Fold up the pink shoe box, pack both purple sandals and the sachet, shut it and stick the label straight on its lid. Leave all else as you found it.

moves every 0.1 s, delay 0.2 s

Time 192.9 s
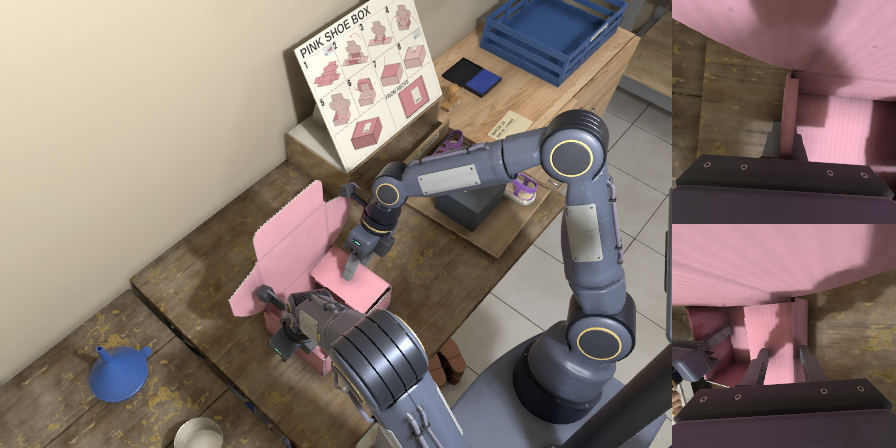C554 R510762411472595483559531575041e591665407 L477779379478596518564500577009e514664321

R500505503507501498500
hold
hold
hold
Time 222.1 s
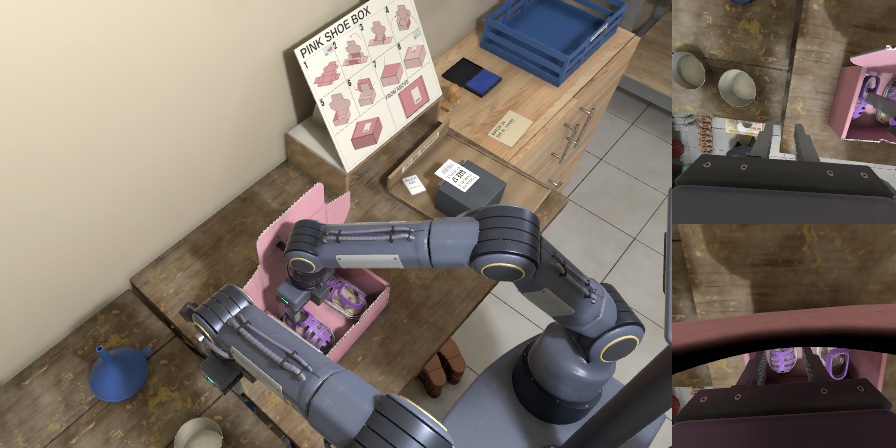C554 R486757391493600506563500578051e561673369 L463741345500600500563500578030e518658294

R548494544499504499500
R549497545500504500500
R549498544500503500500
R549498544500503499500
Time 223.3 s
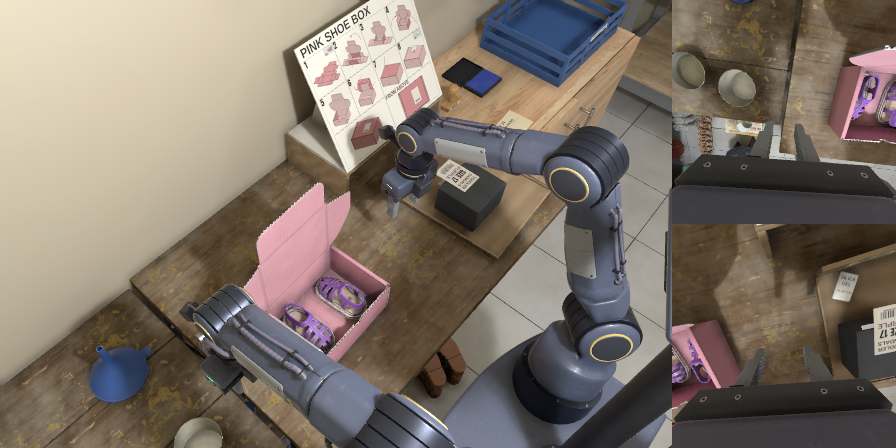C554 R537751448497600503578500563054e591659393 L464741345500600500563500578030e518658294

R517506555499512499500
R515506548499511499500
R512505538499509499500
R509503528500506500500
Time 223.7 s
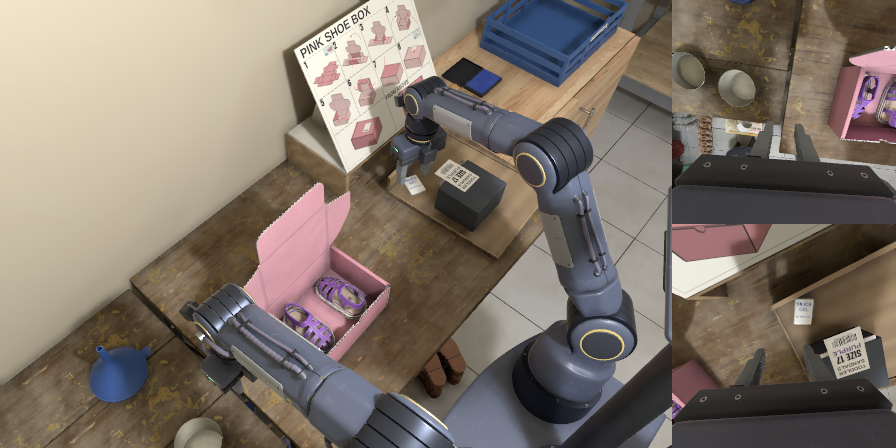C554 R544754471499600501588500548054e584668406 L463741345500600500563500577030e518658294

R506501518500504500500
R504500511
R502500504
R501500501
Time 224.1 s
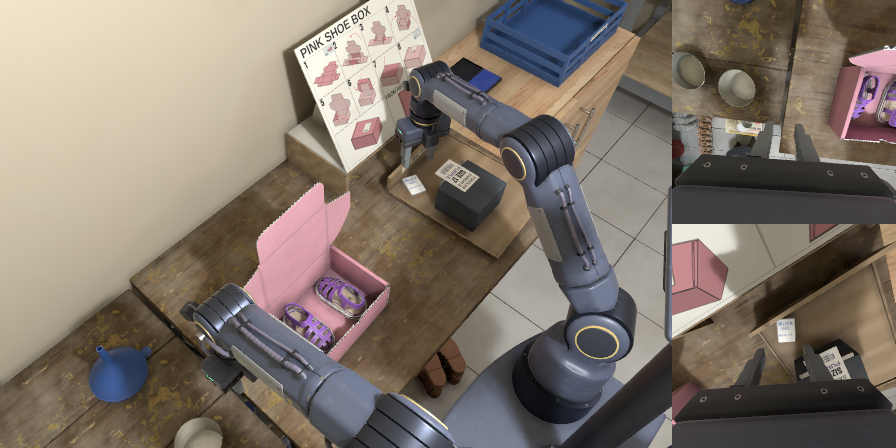C554 R547755482500600499591500540054e581674415 L464741345500600500563500577030e518658294

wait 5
R500499499
hold
hold
hold
R502513499500501500500
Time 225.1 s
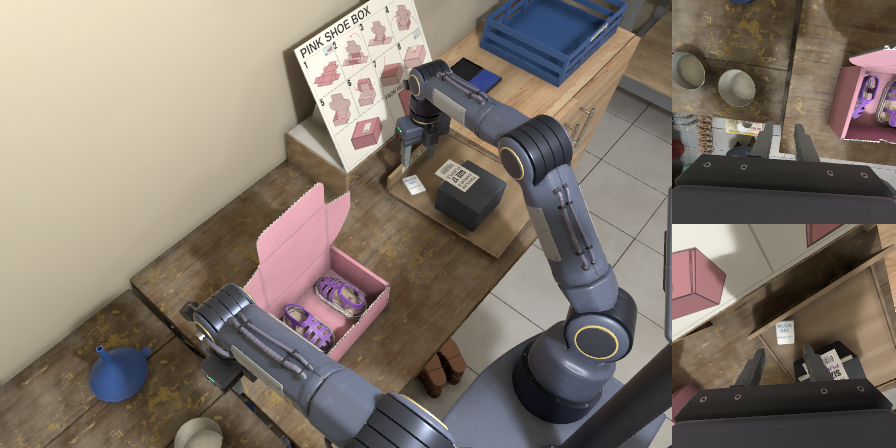C554 R547755483500600500591500540054e581675416 L464741345500600500563500577030e518658294

R502527499
R502535499
R501534499
R502534499
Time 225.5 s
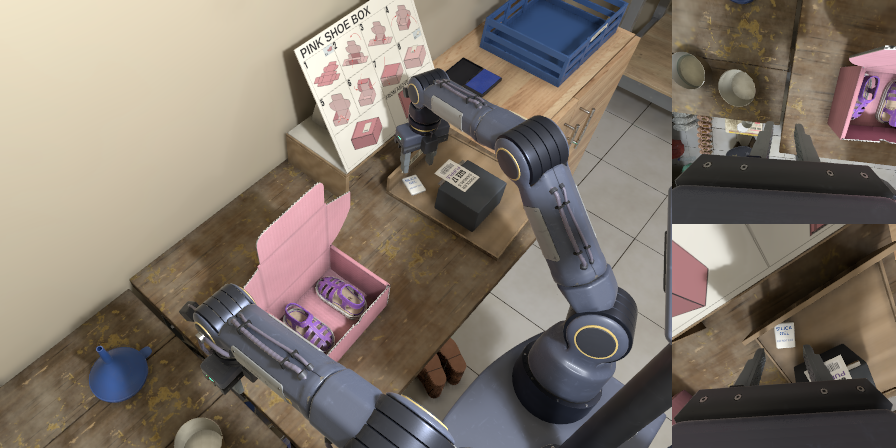C554 R548762483500600500592500540054e580676417 L464741345500600500563500578030e518658294

R502531499e490512505
R502524499
R501515500501501500500
R501506500
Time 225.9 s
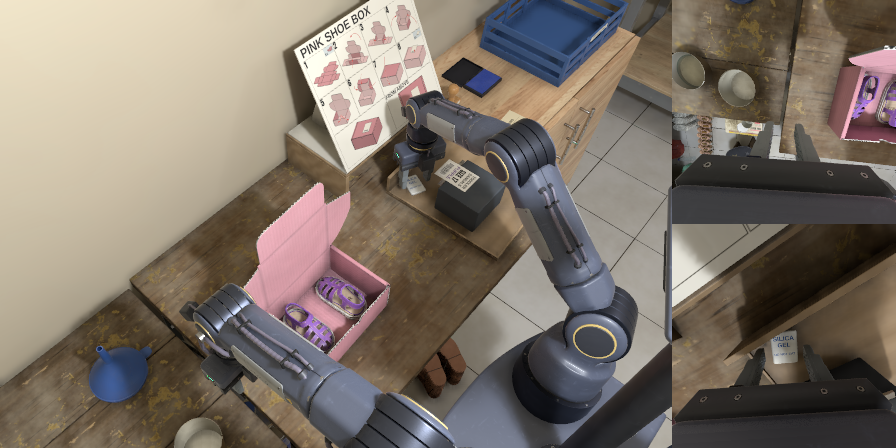C554 R548776483500600499592500540054e577681419 L464741345500600500563500578030e518658294

hold
hold
R501499499500500500495
hold
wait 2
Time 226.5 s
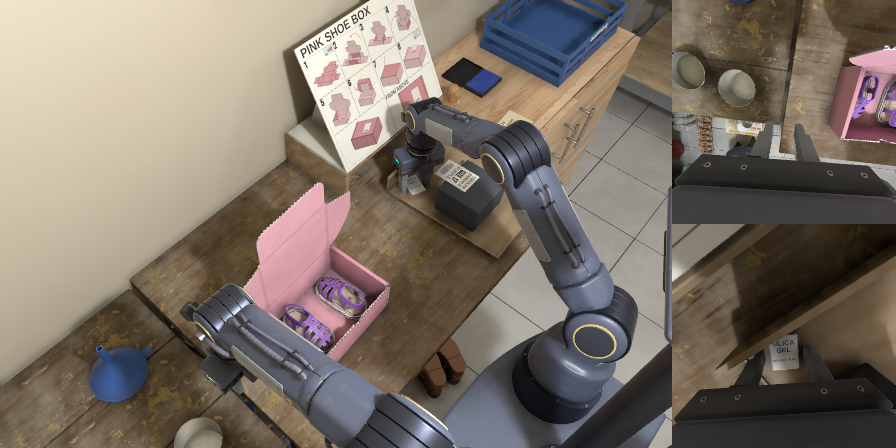C554 R548779483500600500592500539054e576682420 L464741345500600500563500578030e518658294

R501499500500500500495
hold
R501499500500500500495
R500499499
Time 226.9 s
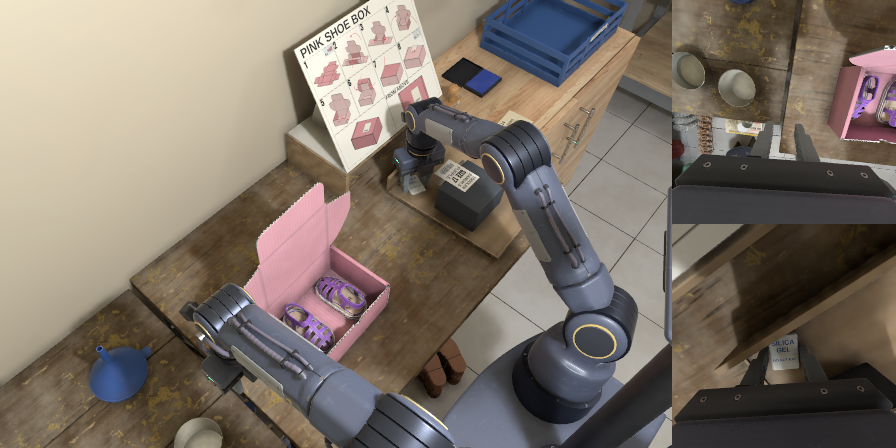C554 R548779483500600500592500539044e576682420 L464741345500600500563500578030e518658294

R500499499500500500495
hold
hold
R501500500500500500495
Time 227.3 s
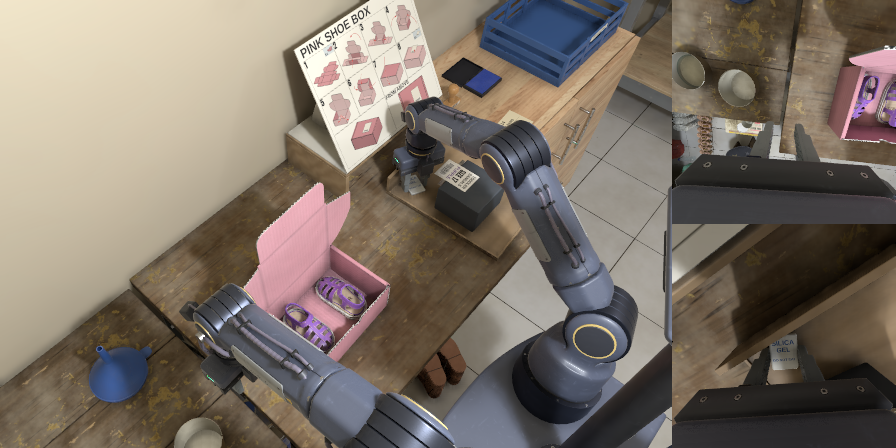C554 R548779483500600500592500539038e576682420 L464741345500600500563500578030e518658294

R501500500500500500495
R501500499500500500505
R501500499500500500505
R500496500
R497475502500500500505
R494451504500499500500
R493437500501496501500
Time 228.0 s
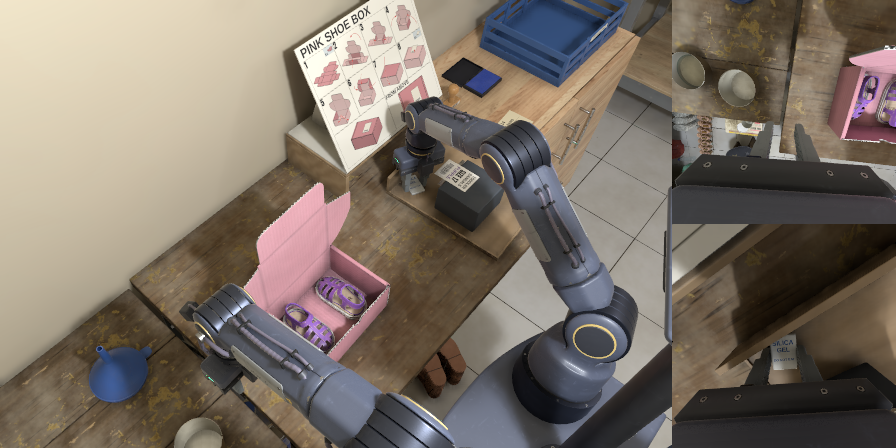C554 R548779483500600500592500539036e576682420 L463741345500600500563500578030e518658294

R492438493501490502500
R492455481501480502500
R492477470500471500500
R490491465500467500500
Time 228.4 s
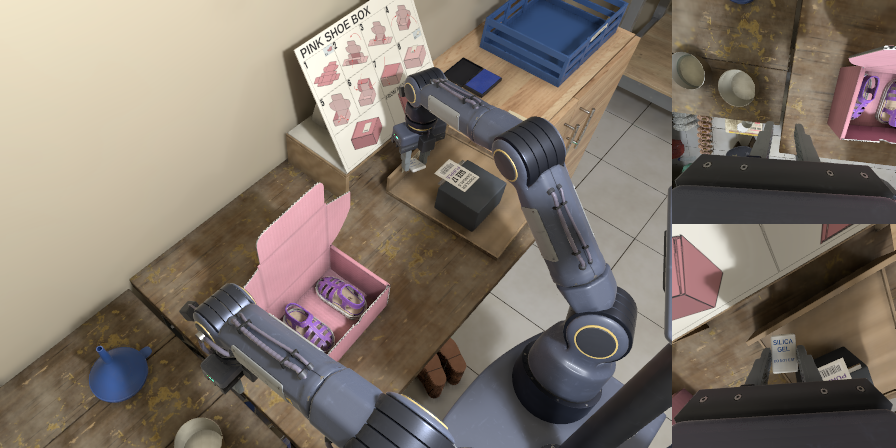C554 R546757483500600500589500545036e580676416 L464741345500600500563500577030e518658294

R490497465500466500500
R490499466500466500500
R490499465500466499500
R490499466500467499500e506491487
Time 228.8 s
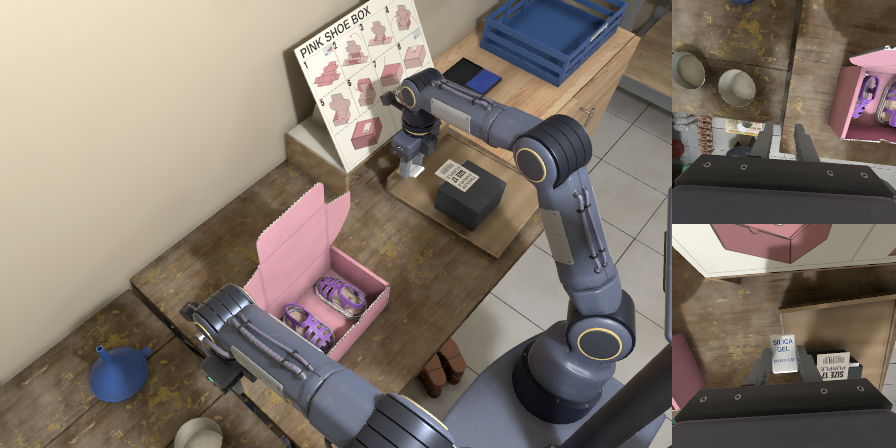C554 R542751470500600501561500579036e586668409 L463741345500600500563500578030e518658294

R490500465499466500500e506492488
R490499465499465500500
R491499465500466500500
R490499465500467500500
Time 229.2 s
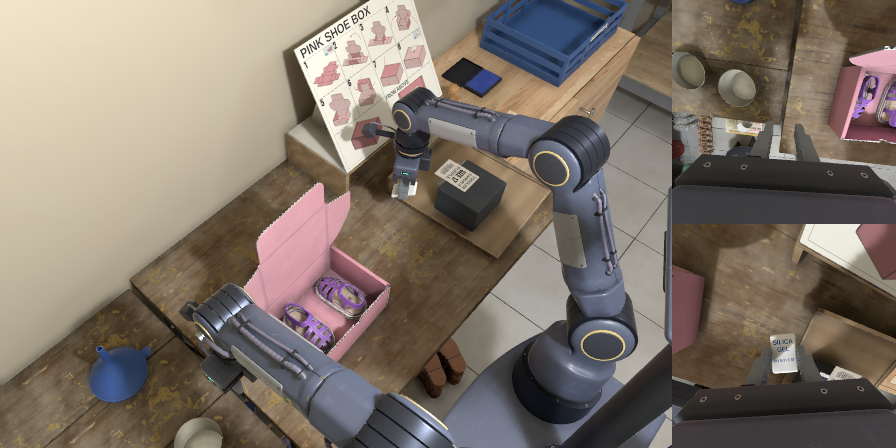C554 R537751456500600500516500599036e589664403 L463741345500600500563500578030e518658294

R488500463500467500500
R482500459500468500500
R476500453499470500500
R469501450499477500500
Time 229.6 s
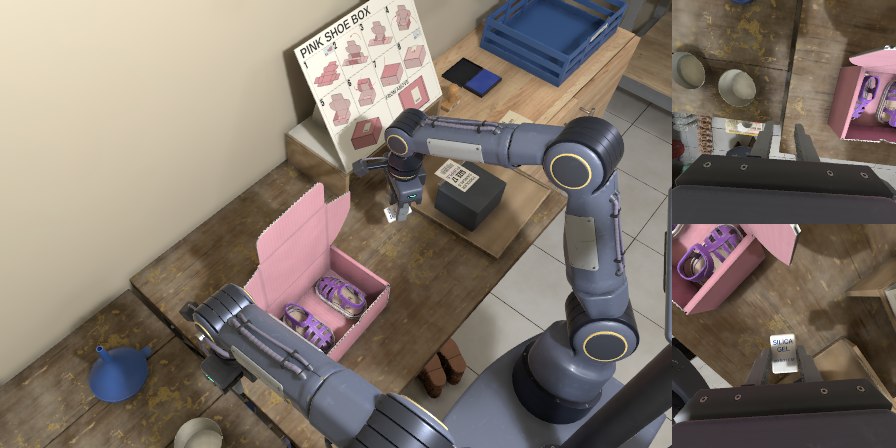C554 R533751441500600501467500594036e593661400 L463741345500600500563500578030e518658294

R464501451500485500500
R460501450500488500500
R460501451500489501500e471507482
R460502450500490501500
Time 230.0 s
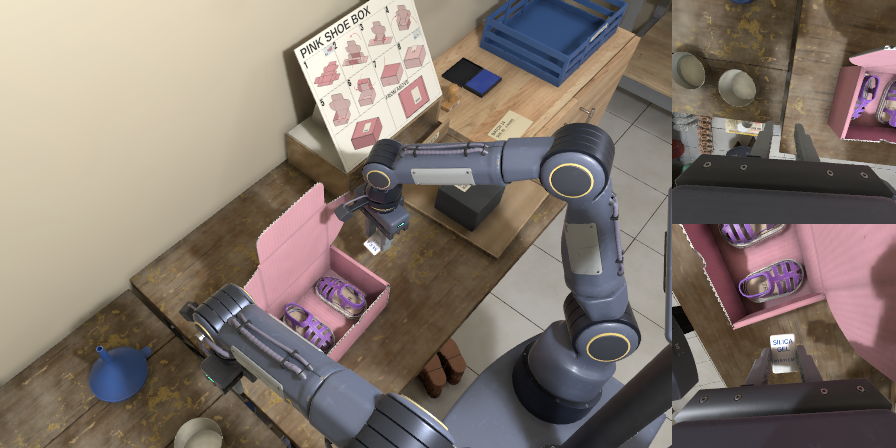C554 R520752421501600500437500578036e588662396 L463741345500600500563500578030e518658294

R463506453500490501500
R470523462499492500500
R479541474499494500500
R490551488
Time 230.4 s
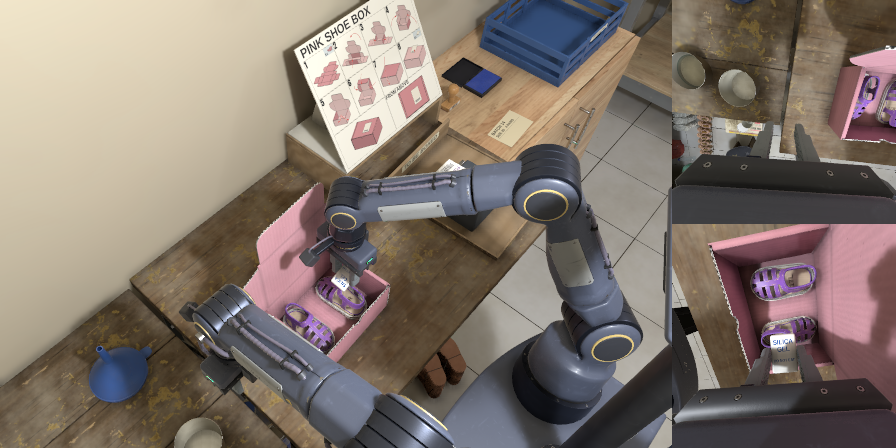C554 R504753401500600501426500567036e576665388 L463741345500600500563500578030e518658294

R498549497
R502536501
R503521501501500501512
R502510500
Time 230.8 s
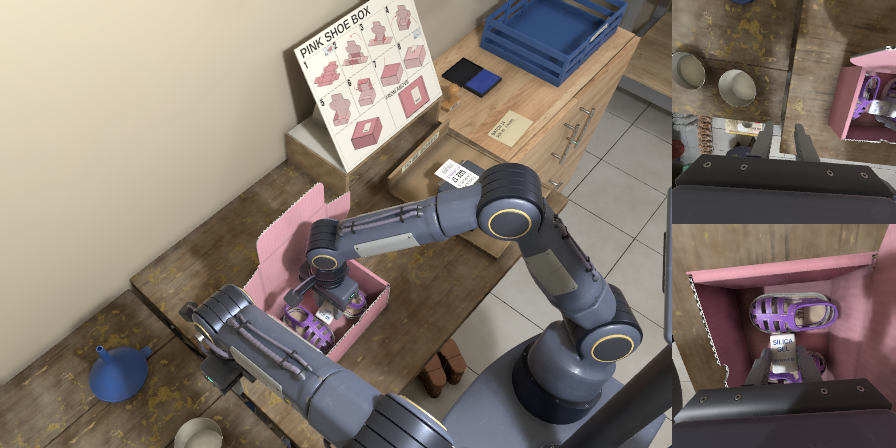C554 R498772394501600500423501563036e565673387 L463741345500600500563500577030e518658294

hold
hold
hold
hold
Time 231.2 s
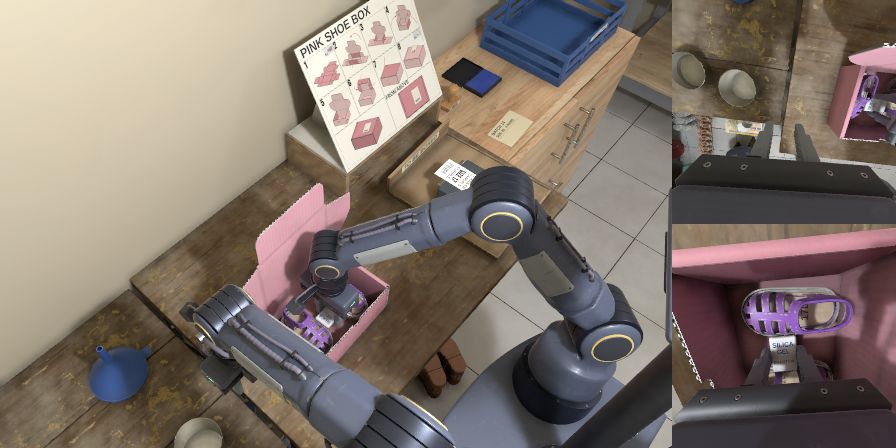C554 R498777394500600501423499563036e563674387 L464741345500600500563500577030e518658294

hold
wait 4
R502499501
hold
hold
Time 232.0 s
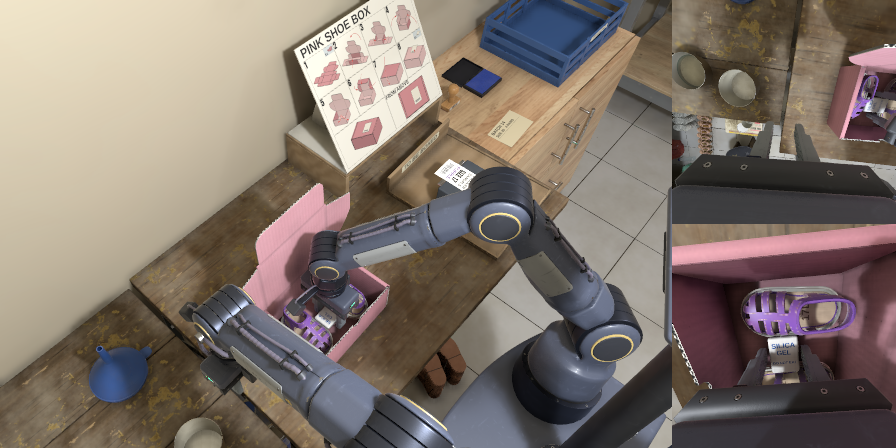C554 R498778394500600501423500563048e563675387 L463741345500600500563500578030e518658294

R501499501
hold
hold
R501474500 L500491508500514500503
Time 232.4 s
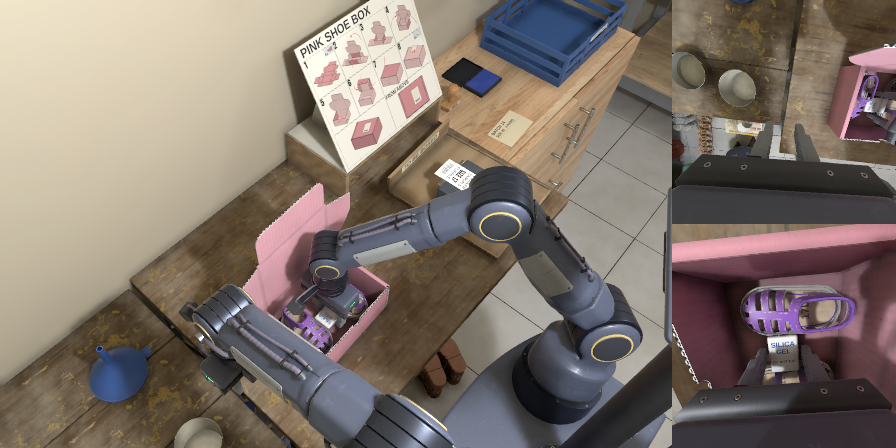C554 R498777394500600501423500563048e563675387 L463741345500600500563500578030e518658294

R502449501 L499483515500528500500
R507438507e526480499 L499479519500534500500
R514443515499500500484e526482502 L498479519500534500500
R521451526 L498479519500534500500
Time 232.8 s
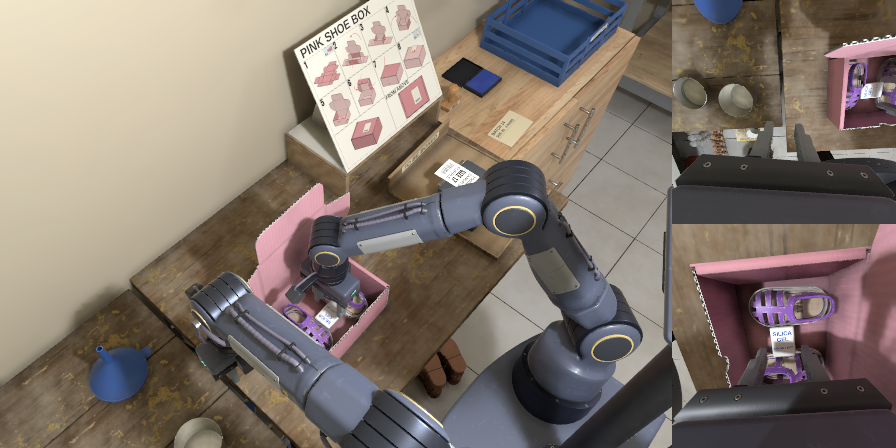C554 R498764395500600501423500563048e567671387 L463737349500600500581500559030e517658295

R527458535 L498480519500534500500
R532462541500500499500 L498480521500535500500
R532465543 L498482523500535500500
R524465545 L497485525500535500500
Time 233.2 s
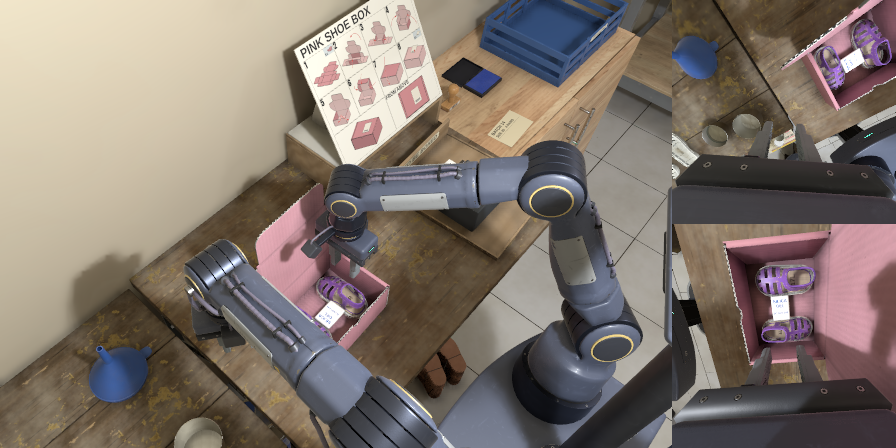C554 R507744406500600500423500563032e579664390 L461729357501600500599499514033e514659299

R513465546500501499500 L496488527500534500500
R495470540 L496493528500531500500
R481477532 L497497528500527500500
R477484523 L497499524500522500500
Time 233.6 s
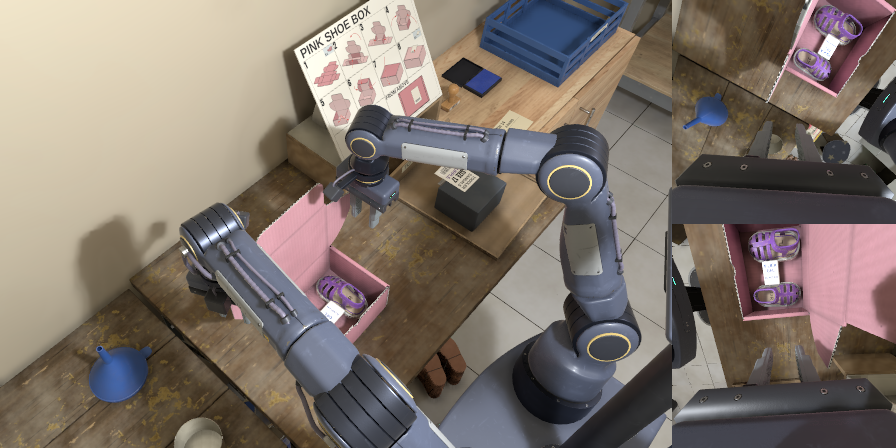C554 R515730425501600499423501564032e587662396 L459723368501600499594499465033e510663306

R480488516 L498499519500517500500
R486493509500500500500 L499499512500511500500
R492496505 L501499507500506500500
R496498502 L501500503
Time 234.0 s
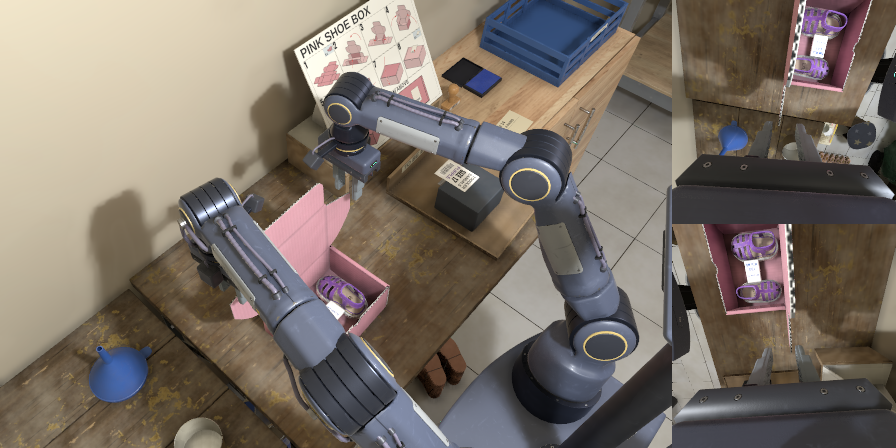C554 R506724434501600499423502564032e577669401 L458723377501600499579498439033e505667315

hold
hold
hold
hold
hold
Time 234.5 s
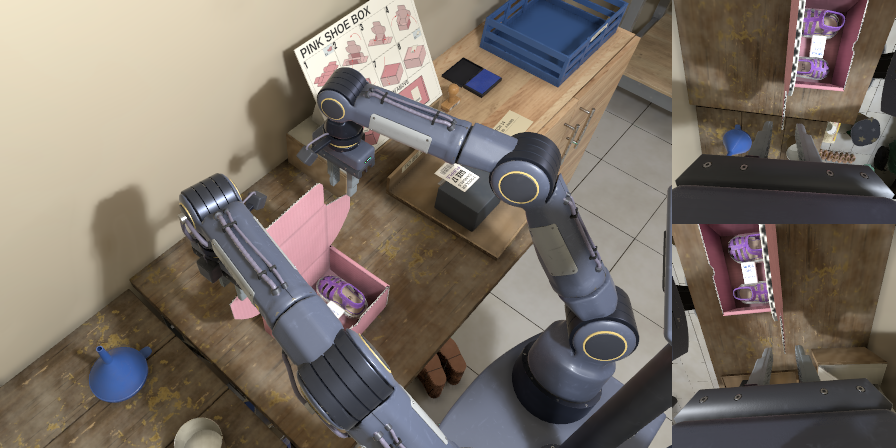C554 R504723435501600499423502564032e574671402 L458723378501600499577498437033e505668317

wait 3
Re501504508
Re504505514
Re505506517
Re504506516
Re503507515
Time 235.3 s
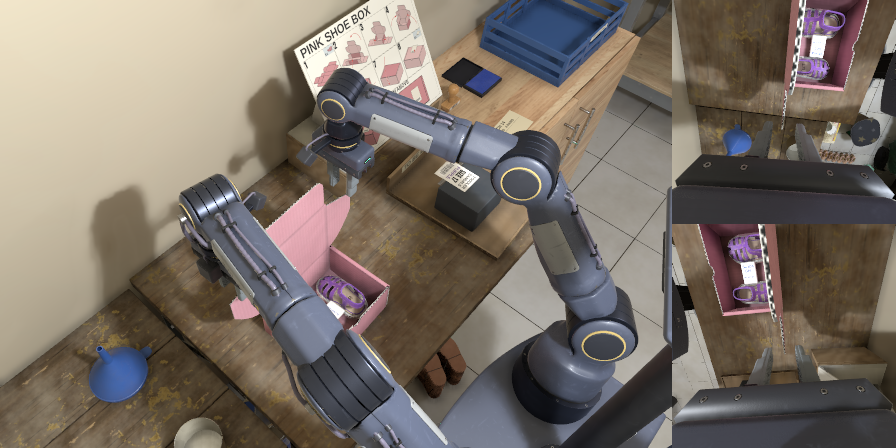C554 R504723435502600499423502564032e575672404 L458723378501600499577498437033e505668317

Re503507515
Re502508515
Re502509515
Re501510515
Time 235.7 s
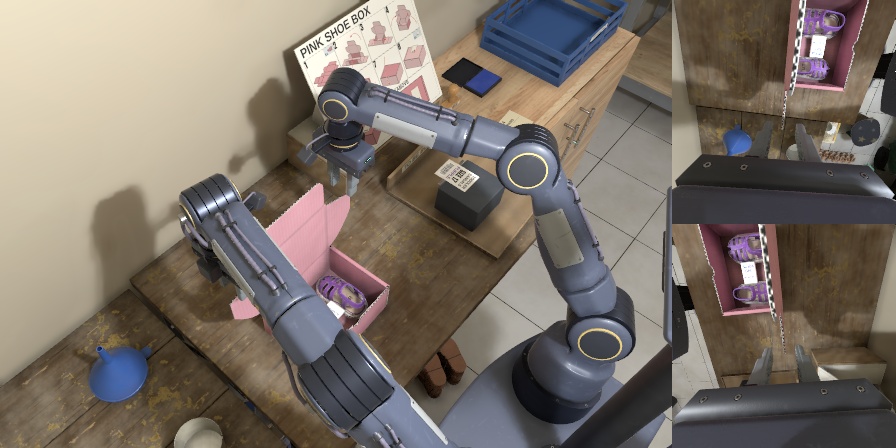C554 R504723435501600499423501564032e577674410 L458723378501600499577498437033e505668317

Re500510514
hold
hold
hold
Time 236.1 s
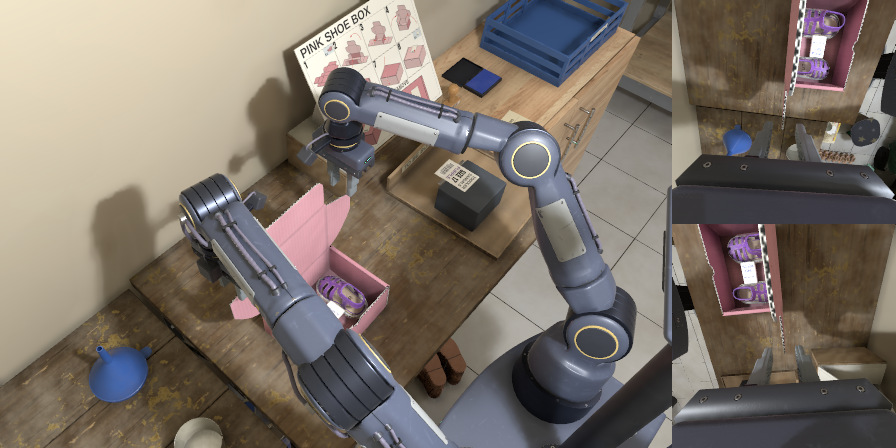C554 R504723435501600499423502564032e578677416 L458723378501600499577498437033e505668317

R501517499 L502517499
R501533499 L502533498
R502536499 L501535498
R502525499 L501524499
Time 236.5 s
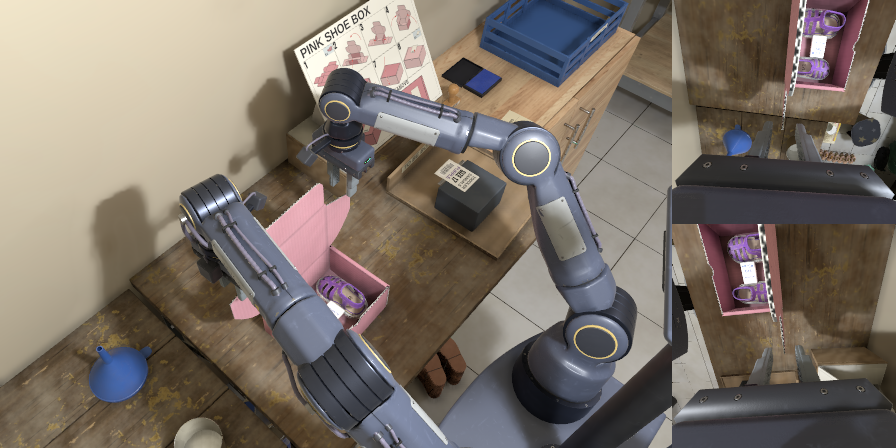C554 R504725435501600499423501564032e579678417 L458725378501600499577498437033e505668316

R502513499 L501513499
hold
hold
R501499499500500500468 L501499500501501500467
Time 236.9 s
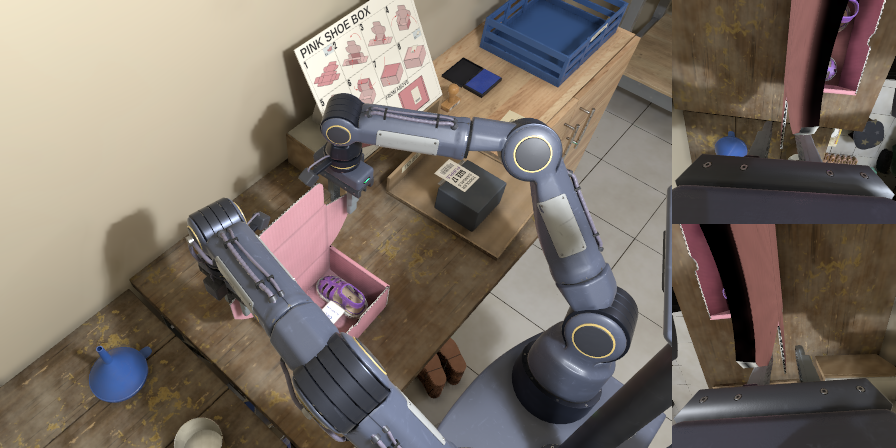C554 R504737435502600499423502564032e581679420 L458737378501600498577498437033e503668316

hold
L501499499500500500500
hold
hold
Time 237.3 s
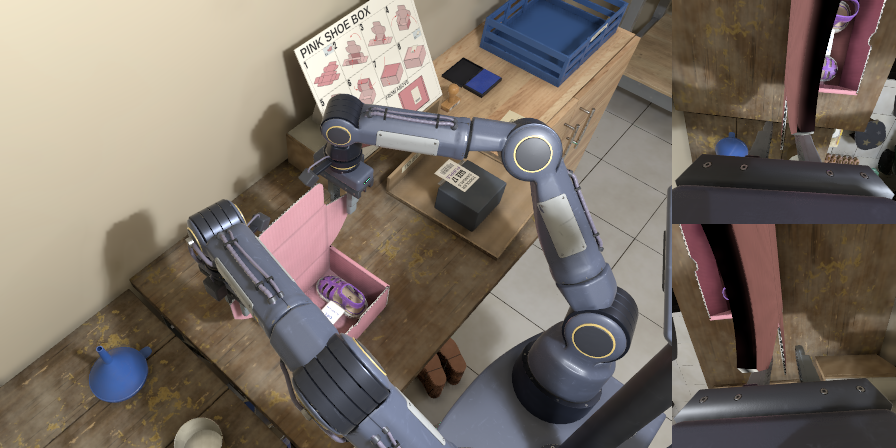C554 R504737435502600499423502564030e581679420 L458737378502600499577498436025e503668315

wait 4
L502499500
hold
hold
R505499495500513500500 L507499497500487501500
R509499490501526501500e510492498 L513499493500474501500
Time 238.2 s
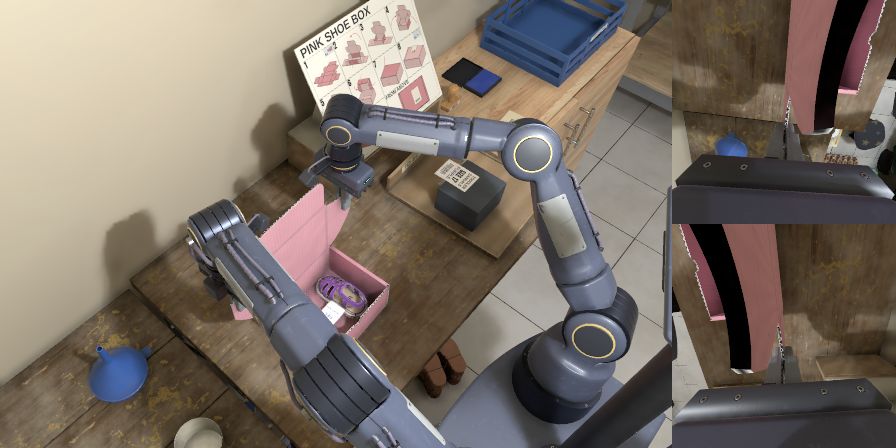C554 R504737435502600499423502564002e581679420 L458737378501600499577498437003e503668316

R511499486501533501500 L517499492501467502500
R510499484501532502500 L518499493501468502500
R509500483501532502500 L518500495502468502500
R507500482502533503500 L519500496503467502500
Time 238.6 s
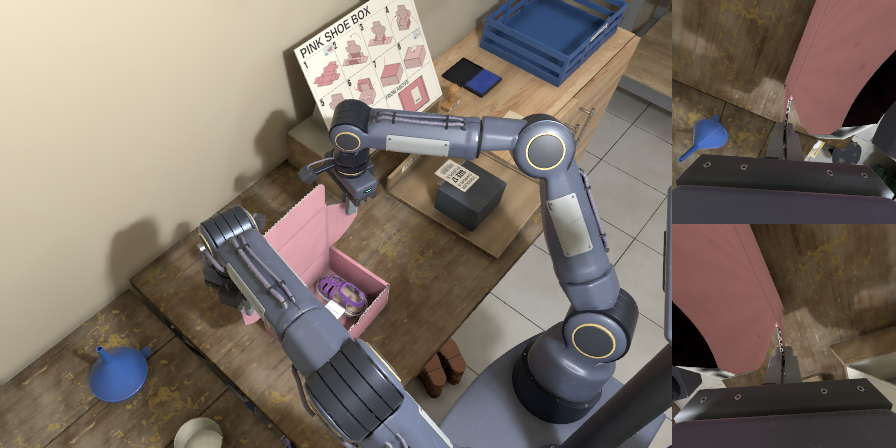C554 R508737432500600500450500587002e584676419 L463737375500600500594500467003e507665313

R506501481502533504500 L520501498503466502500
R505502480502533505500 L520501499504467502500
R503502480502532506500 L520502500505468503500
R502503480502532507500 L520503501506468503500
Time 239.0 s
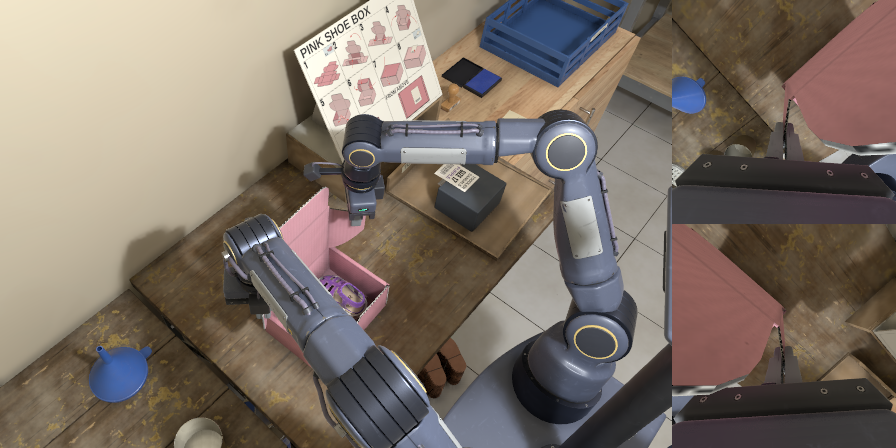C554 R511737425496600504494496600002e590670414 L470737374496600503599504514003e513661308

R501504480502532508500 L520504503508468503500
R500504481501532509500 L519504505509468503500
R498505482501531510500 L518504506510469503500
R498506483502528512500 L516506505511471503500
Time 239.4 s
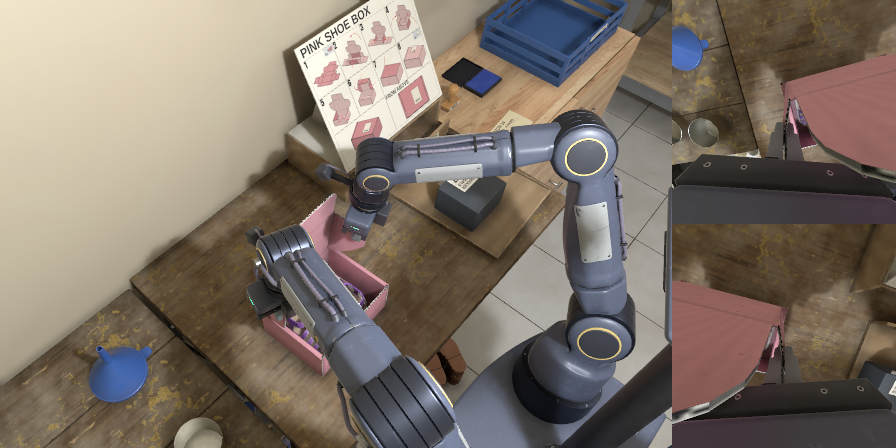C554 R511739417489599510540495592002e594665408 L477739375488599510583504556003e519658304

R502509486506518514500 L514509500512482507500
R507512489510507515500 L512512494513493512500
R510515491513501516500 L511514491513499515500
R510515493513500515500 L509514492512500515500
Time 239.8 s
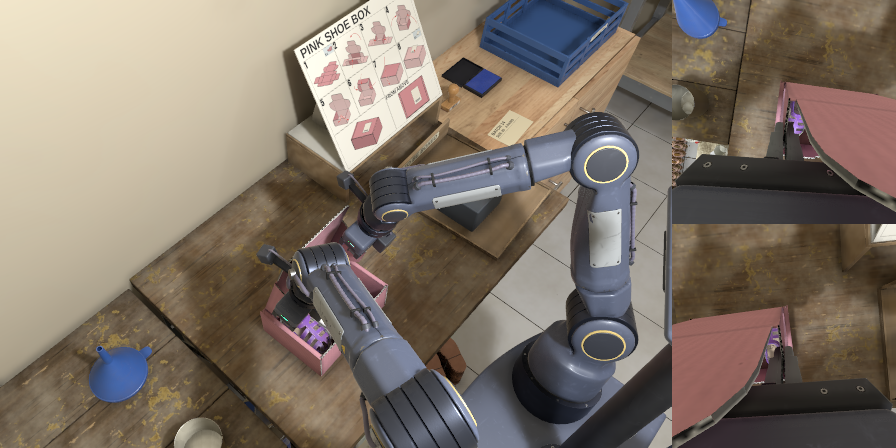C554 R511742411476595521567501574002e598660402 L483743376475595520560499580003e525656299

R508516494512500514500 L508515494512500514500
R507514496511501513500 L506513495510500513500
R506514496510501512500 L505512496509500512500
R505513497509500511500 L505512496509499511500
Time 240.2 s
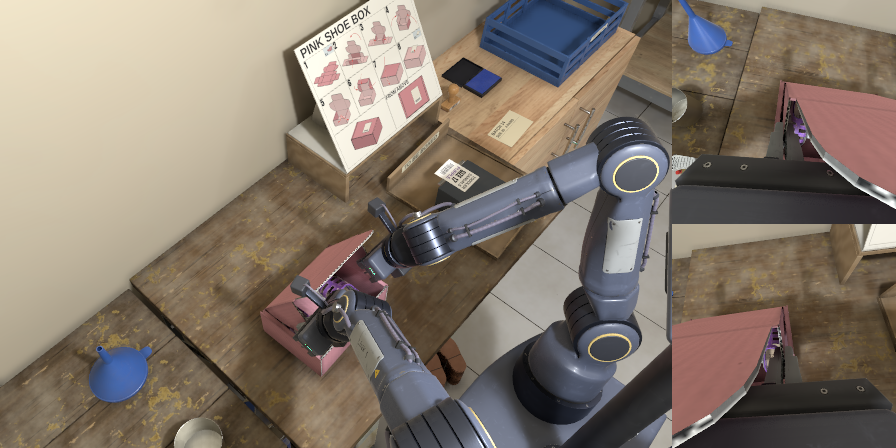C554 R514749408456583536567503574002e604657395 L486749373456582536560497580003e529654291

R504512497509500510500 L504512496508499509500
R503511498508501509500 L503510498508500509500
R503511498508501508500 L503510498507500508500
R502508499506501507514 L503507499506500506514
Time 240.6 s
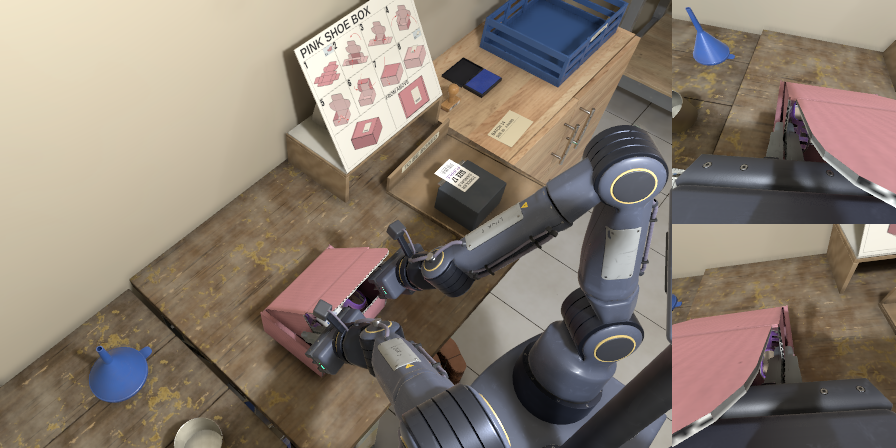C554 R516754407444569546566504575002e602656390 L488754372444569545561497579003e532654295

L502503500504500503500
R500502500
R500500500 L501499500500500500500
hold
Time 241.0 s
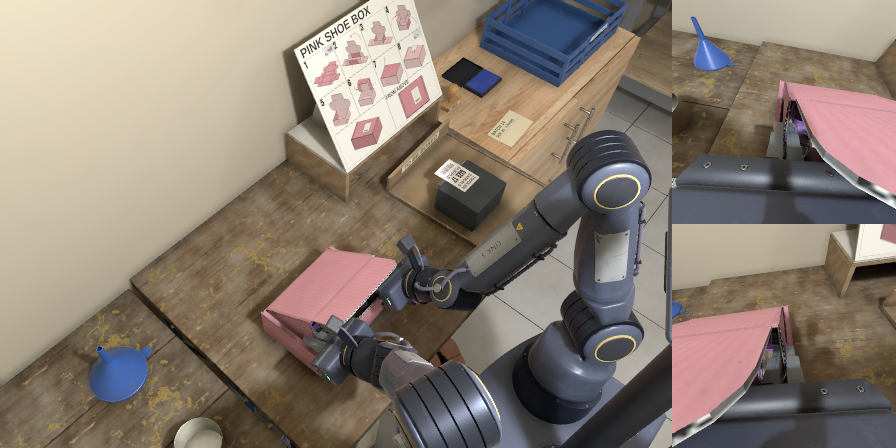C554 R516757406439562550566504575013e596657388 L488757372439561550561496579003e530654301

hold
hold
hold
R510488492 L510487492
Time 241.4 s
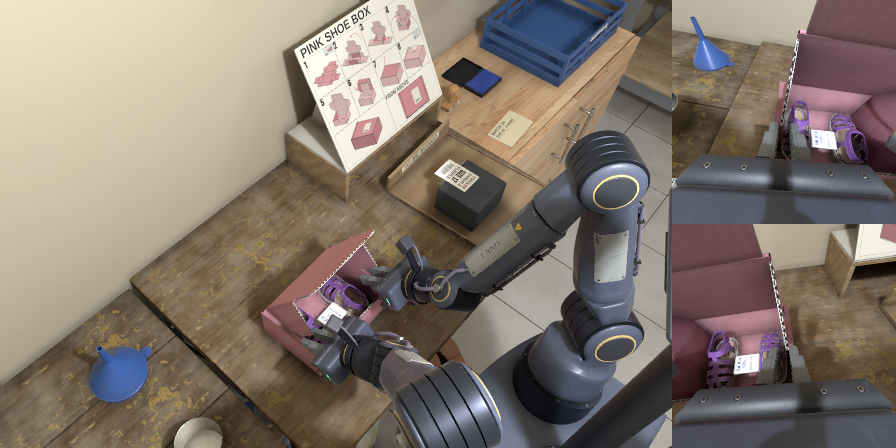C554 R516757406440562550566504575016e596657388 L488757372439561550561496579017e530654301

R520478487499499498500 L518477484499499497500
R524479496497496492500 L514478479501499490500
R521489512496493486500 L502487482503498483500
R518493523496492484500 L493491485505498479500
